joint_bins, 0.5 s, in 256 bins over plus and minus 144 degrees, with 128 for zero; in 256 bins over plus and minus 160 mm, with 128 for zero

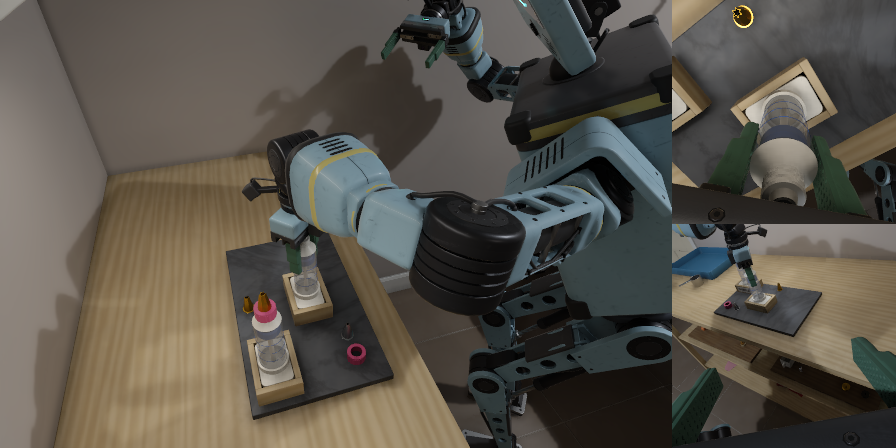R joints 90 46 -20 114 -72 79 -14, 472 -158 328, 19 88 -44, 97 -22 -1, 110. L joints -23 117 53 104 -75 83 29, 489 388 133, 0 0 -100, -10 -99 0, 43. Torso joints 367. Camera 211 879 662, 31 -71 -63, -92 -39 -1

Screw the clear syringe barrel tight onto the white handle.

128 128 128 128 128 128 128 255 126 127 130 128 127 129 77 72 128
